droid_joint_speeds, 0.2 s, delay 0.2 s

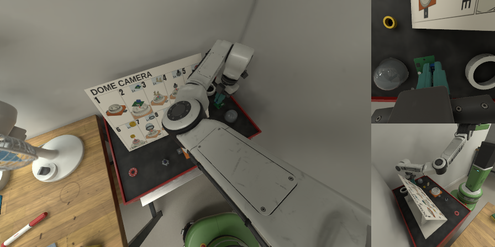R joints -34 63 84 75 -59 -96 -157, 846 -53 57, -6 12 -99, 89 45 1, 8. Torso joints 531. Base. Head -11 64. Camera 503 183 570, 43 -8 -90, -19 -98 0

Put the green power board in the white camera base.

[-0.62, -0.04, 0.25, 0.86, 0.00, -0.18, -0.05, 0.93, 0.001, 0.000, 0.000, 0.00, 0.00, 0.00]
